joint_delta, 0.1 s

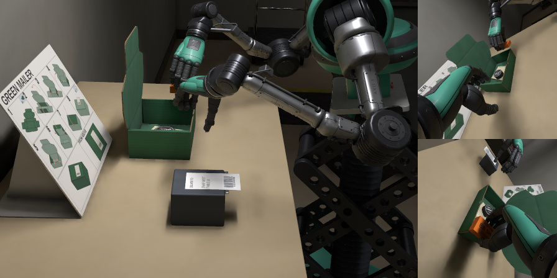R joints 42 12 -33 105 54 -91 -48, 470 24 900, 22 2 -97, -7 100 1, 37, tips 16 18 125, 21 70 125, 4 70 125, -12 69 121, -27 67 109. L joints -21 42 41 128 96 -73 -44, 374 316 931, 23 -25 -94, -63 70 -34, 67, tips 15 -6 124, 21 -87 126, 4 -87 126, -13 -88 122, -27 -90 109. Torso joints 231. Base. Camera 86 1658 1446, 18 -90 -39, -98 -20 2

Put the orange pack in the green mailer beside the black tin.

R551488409430476592568485t500517497i500489497m500496499r500498500l500500500 L500500500501500501500499t500500500i500500500m500500500r500500500l500500500 B500500500
